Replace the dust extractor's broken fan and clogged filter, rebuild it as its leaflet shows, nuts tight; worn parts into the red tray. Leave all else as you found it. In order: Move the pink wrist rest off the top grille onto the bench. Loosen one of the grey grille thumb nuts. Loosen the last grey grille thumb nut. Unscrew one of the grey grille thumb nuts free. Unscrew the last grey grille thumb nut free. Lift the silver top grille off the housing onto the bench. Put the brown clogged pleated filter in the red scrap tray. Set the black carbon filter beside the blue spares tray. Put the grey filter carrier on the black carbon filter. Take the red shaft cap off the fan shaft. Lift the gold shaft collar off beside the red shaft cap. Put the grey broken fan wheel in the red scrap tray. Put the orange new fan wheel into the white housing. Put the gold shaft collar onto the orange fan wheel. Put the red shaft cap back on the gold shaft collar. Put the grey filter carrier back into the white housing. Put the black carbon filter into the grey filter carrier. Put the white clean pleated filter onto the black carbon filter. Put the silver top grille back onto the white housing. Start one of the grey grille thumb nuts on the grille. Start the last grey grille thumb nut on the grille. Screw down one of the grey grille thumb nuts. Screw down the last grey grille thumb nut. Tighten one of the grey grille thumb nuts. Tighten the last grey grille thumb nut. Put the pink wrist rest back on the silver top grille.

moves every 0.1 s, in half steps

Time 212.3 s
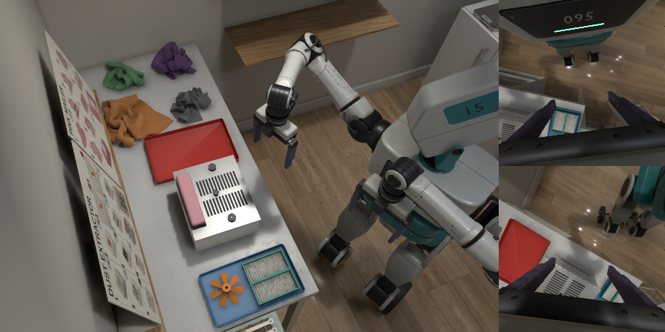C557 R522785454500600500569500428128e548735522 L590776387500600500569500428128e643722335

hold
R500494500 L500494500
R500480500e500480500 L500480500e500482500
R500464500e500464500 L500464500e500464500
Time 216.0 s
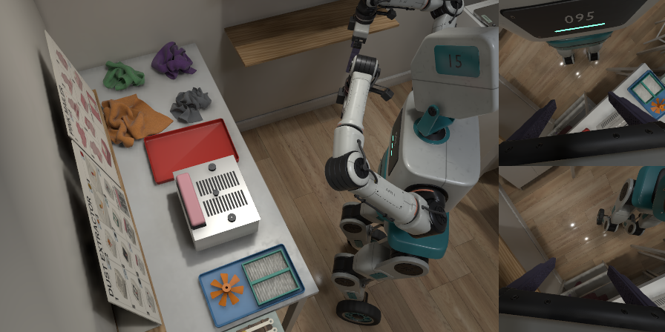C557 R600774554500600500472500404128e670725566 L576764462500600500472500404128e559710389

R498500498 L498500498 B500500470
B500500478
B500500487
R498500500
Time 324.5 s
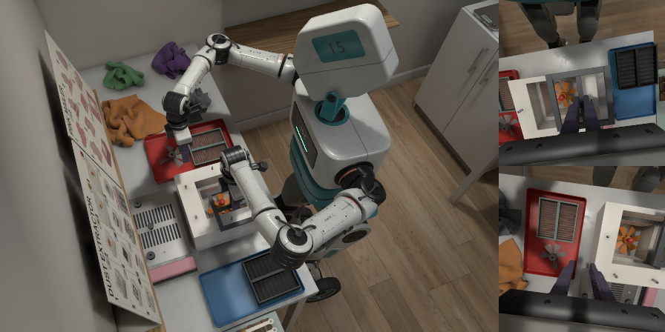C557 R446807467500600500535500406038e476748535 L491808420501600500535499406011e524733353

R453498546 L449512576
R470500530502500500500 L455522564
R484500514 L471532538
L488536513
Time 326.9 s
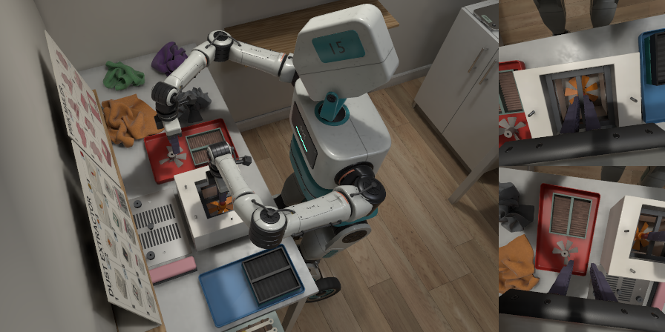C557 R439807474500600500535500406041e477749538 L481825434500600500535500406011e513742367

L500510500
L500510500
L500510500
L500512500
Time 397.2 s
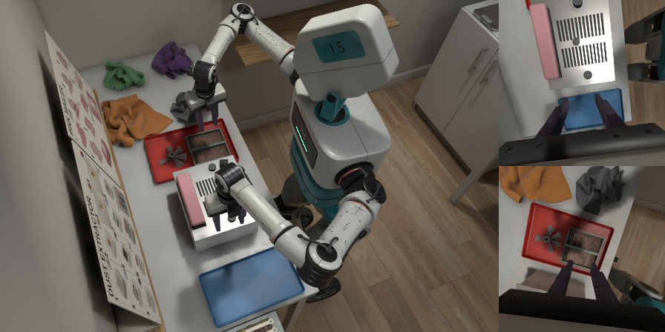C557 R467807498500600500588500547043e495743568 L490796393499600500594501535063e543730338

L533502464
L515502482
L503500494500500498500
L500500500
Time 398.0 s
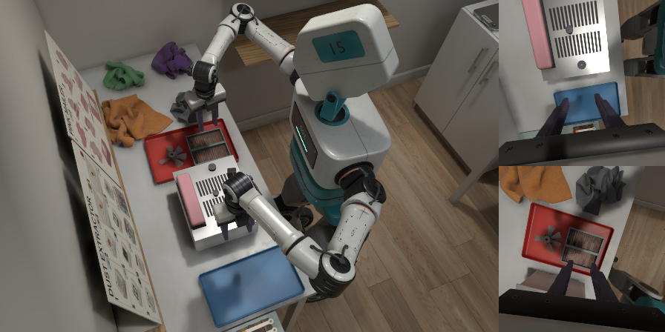C557 R467807498500600500588500547043e495743567 L495796388500600500594500534063e548732334

hold
hold
hold
hold
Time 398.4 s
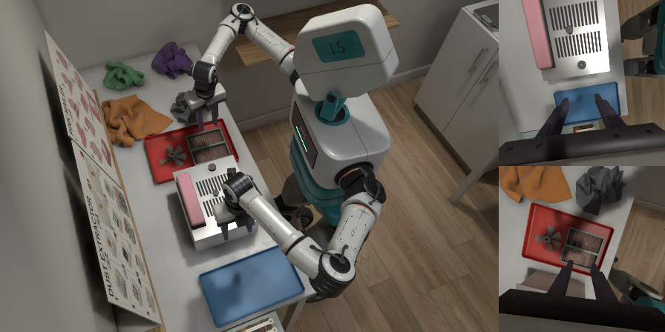C557 R467807498500600500588500547043e495743567 L495796388500600500594500534063e548732334

done
